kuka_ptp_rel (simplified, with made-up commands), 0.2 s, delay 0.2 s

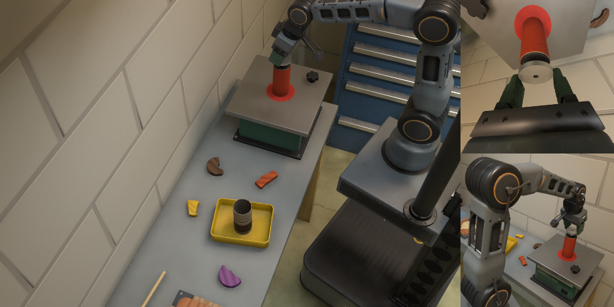R joints -10 2 108 0 50 0, 493 73 312, 32 5 -94, -17 99 0, 53. Torso joints 479. Camera -132 1011 1287, 41 -45 -79, -77 -64 -4

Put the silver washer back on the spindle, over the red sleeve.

PTP_REL {A1 -0.03, A2 0.26, A3 0.52, A4 -0.02, A5 -0.78, A6 0.04}
GRIP(43.7)
